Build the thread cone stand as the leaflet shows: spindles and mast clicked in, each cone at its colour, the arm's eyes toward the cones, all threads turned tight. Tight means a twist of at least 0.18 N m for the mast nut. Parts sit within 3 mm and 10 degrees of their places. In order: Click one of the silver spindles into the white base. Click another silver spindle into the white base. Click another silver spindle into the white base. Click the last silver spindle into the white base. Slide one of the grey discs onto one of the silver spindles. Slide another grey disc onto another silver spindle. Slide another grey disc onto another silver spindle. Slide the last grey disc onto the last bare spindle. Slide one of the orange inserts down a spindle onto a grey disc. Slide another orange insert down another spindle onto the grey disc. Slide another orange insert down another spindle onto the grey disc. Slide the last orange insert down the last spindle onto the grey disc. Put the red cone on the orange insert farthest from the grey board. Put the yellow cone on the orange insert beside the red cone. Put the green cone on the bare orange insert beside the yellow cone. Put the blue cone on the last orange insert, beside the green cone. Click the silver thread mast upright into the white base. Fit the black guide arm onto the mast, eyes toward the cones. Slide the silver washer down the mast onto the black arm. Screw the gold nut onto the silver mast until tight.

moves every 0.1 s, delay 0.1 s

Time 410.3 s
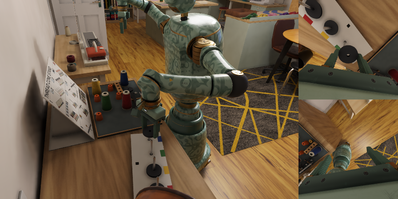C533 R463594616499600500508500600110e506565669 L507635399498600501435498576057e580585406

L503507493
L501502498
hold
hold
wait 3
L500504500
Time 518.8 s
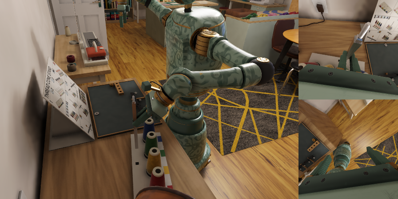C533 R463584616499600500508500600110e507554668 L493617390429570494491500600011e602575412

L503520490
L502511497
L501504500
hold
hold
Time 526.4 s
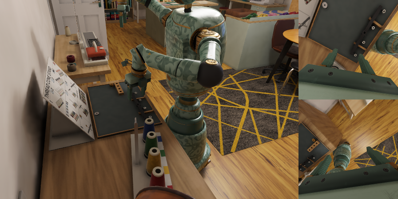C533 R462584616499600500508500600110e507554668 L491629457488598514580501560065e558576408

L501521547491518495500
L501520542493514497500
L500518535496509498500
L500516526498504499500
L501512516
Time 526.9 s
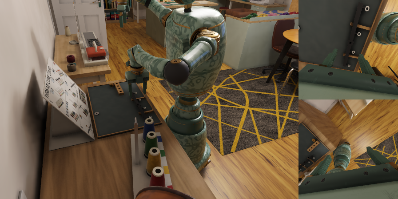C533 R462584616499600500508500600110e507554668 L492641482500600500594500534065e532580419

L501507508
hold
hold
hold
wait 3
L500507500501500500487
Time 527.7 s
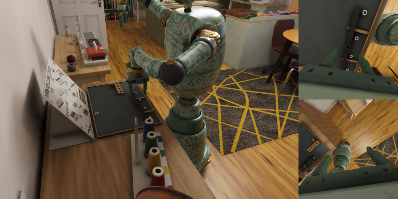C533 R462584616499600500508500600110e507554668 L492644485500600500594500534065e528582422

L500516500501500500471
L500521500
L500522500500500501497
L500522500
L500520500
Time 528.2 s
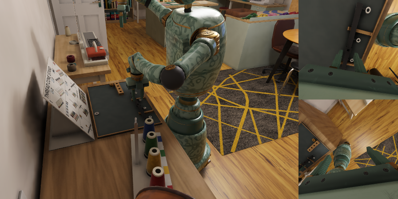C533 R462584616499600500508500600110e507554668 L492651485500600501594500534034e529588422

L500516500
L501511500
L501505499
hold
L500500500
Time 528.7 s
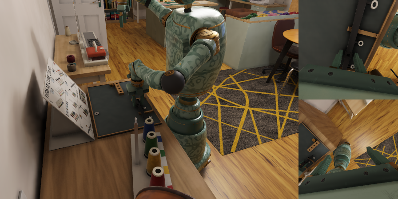C533 R462584616499600500508500600110e507554668 L491660485499600501594501534034e529593423

L500500500500500500466
hold
hold
hold
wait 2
L500487498
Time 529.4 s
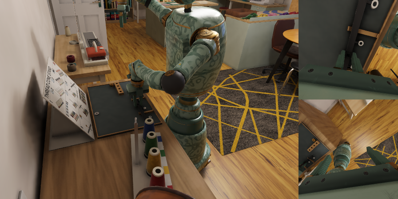C533 R462584616499600500508500600110e507554668 L491660485499600501594501534021e529593423

L500474494
L501465483500501500500
L502461472500502500500
L503460464500502499500
L503461461500502499500
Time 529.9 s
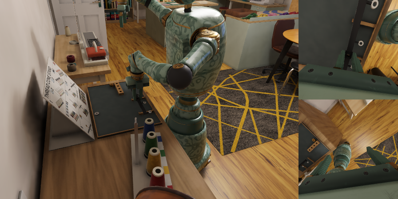C533 R462584616499600500508500600110e507554668 L492644475498600501595501532021e534584418

L502462460500503500500
L502462460500503500500
L502462459499503499500
L502463458499503499500
L502464457500503500500
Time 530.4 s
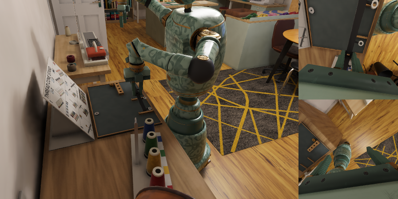C533 R463584616499600500508500600110e507554668 L493623454498600501596501527021e550573410

L503465456500504500500
L503465456499504499500
L502465456499503499500
L502467456499503500500
L502470454499504500500
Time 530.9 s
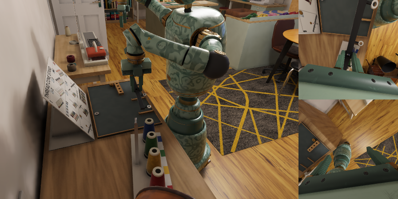C533 R463584616499600500508500600110e507554668 L493606432499600502598501521021e561568408

L503479450499504500500
L503489446500504500500
L503497444499504500500
L503500445499504500500
L503501449499503500500
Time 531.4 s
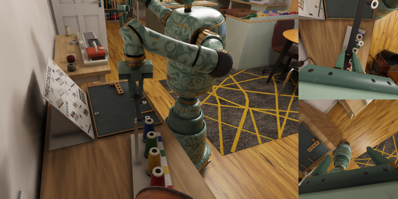C533 R462584616499600500508500600110e507554668 L494597402498600502599502512021e563567408

L502504456
L502508468
L502511481
L501508491
L500503497
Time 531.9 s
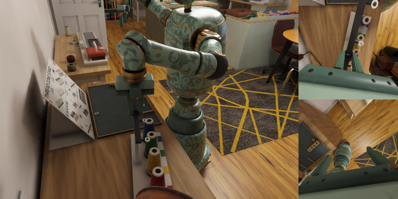C533 R462584616499600500508500600110e507554668 L495601384498600501599502510021e560568408

hold
hold
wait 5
L501501501
L501502502499501500500
hold
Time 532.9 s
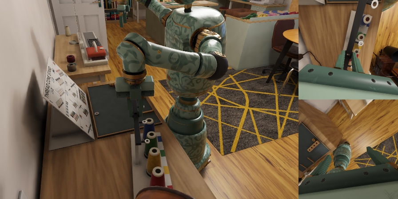C533 R462584616499600500508500600110e507554668 L495601384498600501599502510021e560569408

L501500500500500500500
hold
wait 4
L500500500
L500502500
L500504501
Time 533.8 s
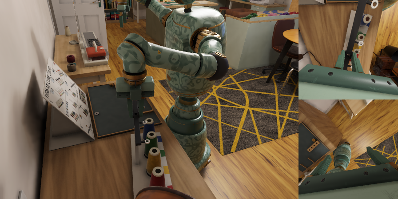C533 R462584616499600500508500600110e507554668 L495602384498600500599502510021e561569408

L500505501
L500506500
L501506500
L501505500
L500504500
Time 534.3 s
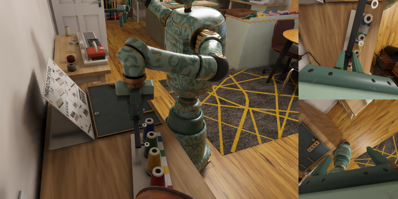C533 R462584616499600500508500600110e507554668 L495605384498600500599502510021e561571408

L500505500
L500505500
L500505500
L501505501
L501505501
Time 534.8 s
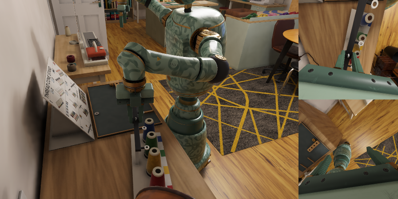C533 R462584616499600500508500600110e507554668 L494608384498600501599502510021e562572408

L500505500
L500506500
L500505500
L501505500
L500499500
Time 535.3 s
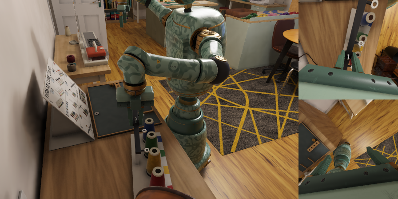C533 R463584616499600500508500600110e507554668 L494610384498600500599502510021e562573407

hold
hold
hold
hold
L501500500
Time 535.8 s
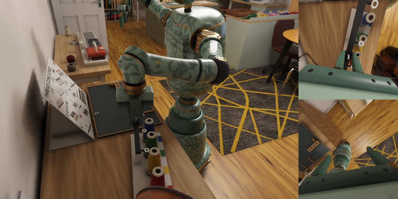C533 R463584616499600500508500600110e507554668 L494610384498600500599502510021e562573407

L501500501500499500511
hold
L500500500500500500500
hold
L500494500
L501482501
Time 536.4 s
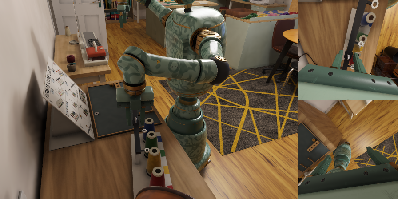C533 R463584616499600500508500600110e507554668 L494610384498600500599502510032e562573407

L497474506500498500500
L488472517500494500500
L480480529500487500500
L474496537500479500500
L472510541501474500500
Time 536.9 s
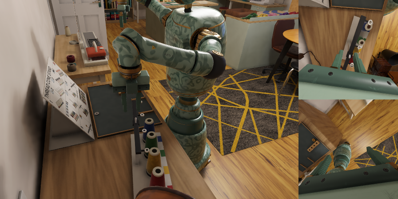C533 R463584616499600500508500600110e507554668 L490599392498600500598502521032e557568409

L471518541501472500500
L472521540500472500503
L473525539500471500500
L474527538501471500500
L474527537501471500500
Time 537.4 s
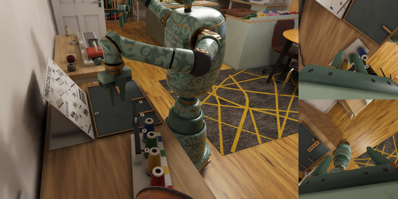C533 R462584616499600500508500600110e507554668 L474609414499600500574501567035e546568412

L474527537500471501500
L474527538500471501500
L474528538501470501500
L473528537501471501500
L473528537500472500500
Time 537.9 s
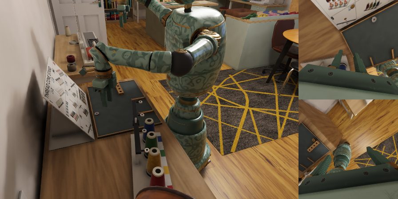C533 R462584616499600500508500600110e507554668 L460624435499600501527500596035e532571419

L474527538500473500500
L474527538500474501500
L474528537500475501500e472508529
L475526534500479501500
L477524531500486501500
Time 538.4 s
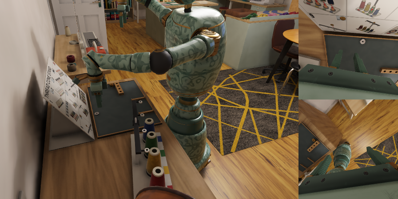C533 R462584616499600500508500600110e507554668 L446639455500600501477499597035e515576434

L482521525500492501500
L488517517
L493512510
L497505504500500501500
hold
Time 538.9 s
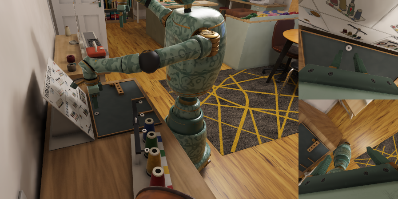C533 R462584616499600500508500600110e507554668 L437650467499600501463499593035e506582447

hold
hold
hold
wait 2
L501509500
L501518500
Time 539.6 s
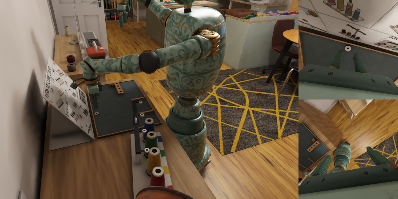C533 R462584616499600500508500600110e507554668 L437650468499600501463499593035e506582447

L501522500500501501500
L501521500
L501518499
L500513500500500500500
L500507500
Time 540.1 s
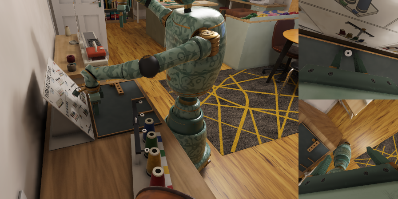C533 R462584616499600500508500600110e507554668 L437661467498600501464498593035e506588448

hold
L501499500
L501499500500500500465
hold
hold
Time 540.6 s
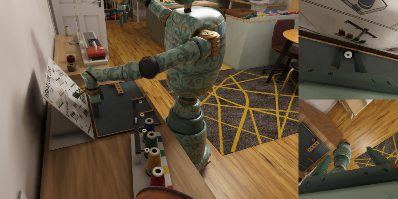C533 R462584616499600500508500600110e507554668 L437662467498600501464498593033e506589449

hold
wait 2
L502488498
L505476494
L512469484
L520467473e519477468
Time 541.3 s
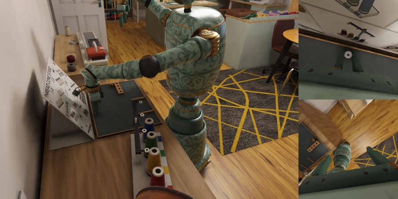C533 R462584616499600500508500600110e507554668 L438657466498600501464498593023e507586446

L524467466e525476465
L526469465
L527470464
L526470464
L526470463
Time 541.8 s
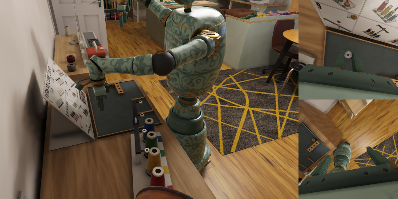C533 R462584616500600500508500600110e507554668 L450640449497600501464498593023e521575428

L527470463
L527469463
L527469463
L527471463
L527472463
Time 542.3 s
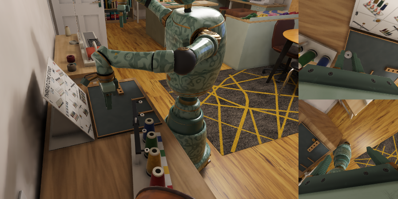C533 R462584616499600500508500600110e507554668 L464624429497600501464498593023e537568416

L527472462
L528473462
L528473461
L527473461
L528473461
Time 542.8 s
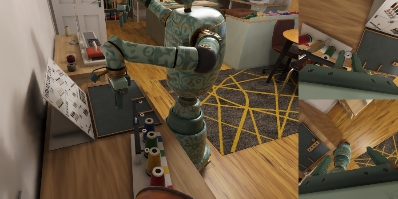C533 R463584616499600500508500600110e507554668 L479609408497600501464498593023e552564410

L528475462
L526482464
L523491467
L517502476
L511509485
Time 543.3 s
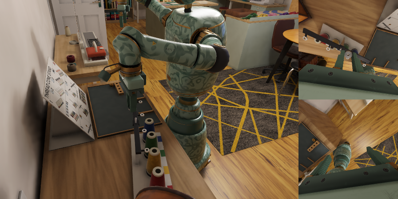C533 R463584616499600500508500600110e507554668 L491599390497600501464498593023e560563409

L505507493
hold
hold
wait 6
L500501500
L499503500
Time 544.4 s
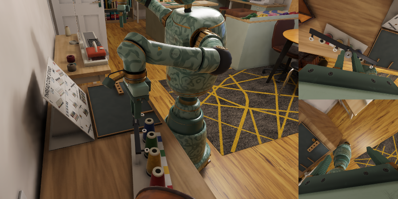C533 R462584616499600500508500600110e507554668 L495601384498600500464499593023e562564408

L499502500
hold
hold
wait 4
L500501500
L500503500
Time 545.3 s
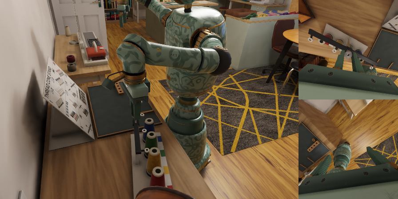C533 R462584616499600500508500600110e507554668 L494602384498600500464499593023e562564408

L501504500
L501505500
L500505500
L500505500
L501505500
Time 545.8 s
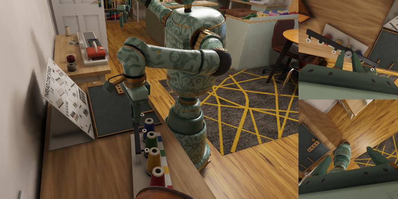C533 R463584616499600500508500600110e507554668 L494605384498600500464499593023e562565408

L501505500
L500505500
L500505500
L501505500
L501505500
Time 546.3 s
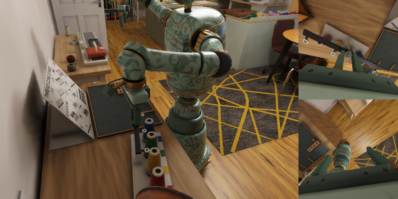C533 R462584616499600500508500600110e507554668 L494608384498600500464499593023e563567408

L500505501
L500499500
hold
hold
L501500501
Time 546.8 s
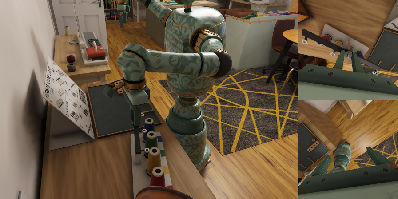C533 R462584616499600500508500600110e507554668 L494608384498600500464499593023e563567408

hold
hold
hold
L500500500500500500510
hold
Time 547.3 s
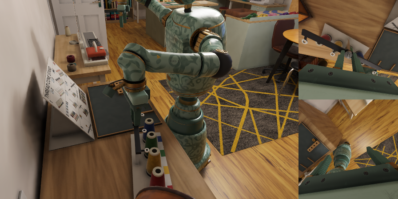C533 R462584616499600500508500600110e507554668 L494608384498600500464499593023e563567408

hold
hold
L501495501
L501485501
L498477507
L493476522
